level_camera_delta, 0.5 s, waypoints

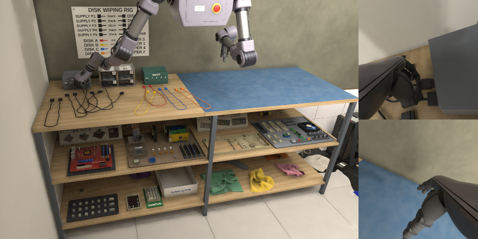R 328 548 1948, 0 100 0, 5 0 100, 96, tips 15 -12 123, 26 105 124, 5 106 125, -16 106 122, -40 102 103. L -609 707 1711, -10 98 19, 81 -3 58, 0, tips 16 -38 108, 21 -50 110, 5 -45 65, -12 -42 57, -28 -40 52. Base. Camera 736, 2 47 88, 100 -3 0

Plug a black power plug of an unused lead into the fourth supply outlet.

L496498516500500500501t501496498i500504497m500500499r500500500l500500500 B500500500
